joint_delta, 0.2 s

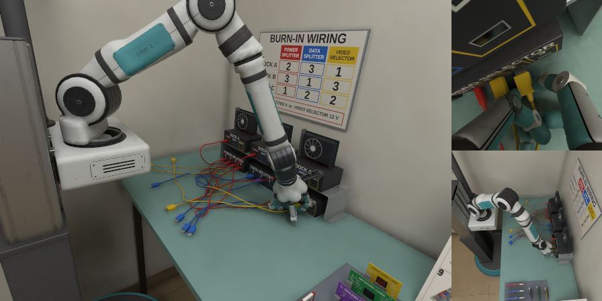R joints 32 47 108 -91 -19 -125, 605 -244 823, 51 7 -86, -85 -12 -51, 39, tips 0 28 100, 17 0 144, 16 22 108, -16 22 108, -14 -4 144. Torso joints 713. Base. Camera -43 -704 1305, 56 75 -36, 81 -58 6

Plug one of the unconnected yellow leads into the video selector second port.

R497504488471499530499t500500500i484499492m500500500r500500500l515502491
